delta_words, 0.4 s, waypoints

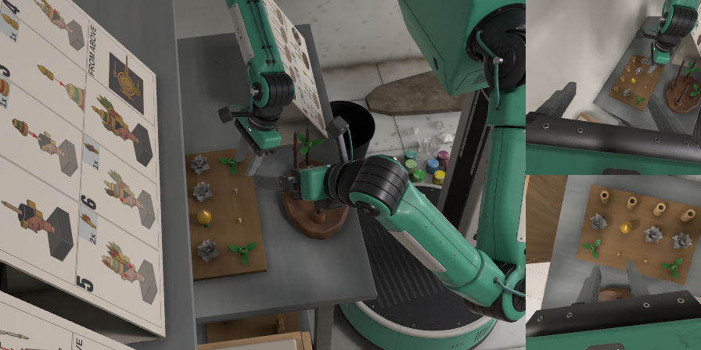R -97 1229 983, -33 92 -19, -51 0 86, 39. L 0 945 725, -64 55 53, 77 43 47, 110. Camera 1467, -4 79 61, 100 5 0

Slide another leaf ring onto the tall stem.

R left 5 down 135 near 85 tipnear 1 ccw 18 L right 0 tipaway 0
